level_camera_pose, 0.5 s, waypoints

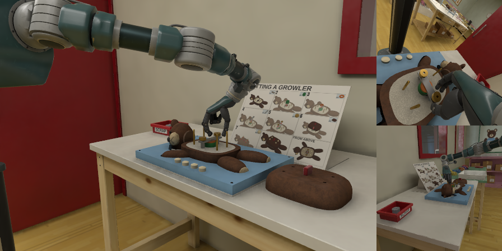R 99 238 1019, 0 100 0, -96 0 29, 35, tips 15 22 125, 23 71 126, 6 72 125, -10 40 66, -21 39 59. Base. Camera 308, 0 20 98, 100 2 0
R525559505500600500404500529035t500500500i500500500m500500500r500500500l500500500 B500500500

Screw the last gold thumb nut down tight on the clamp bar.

R525559505500600499429499429035t499499500m500501500r500501501
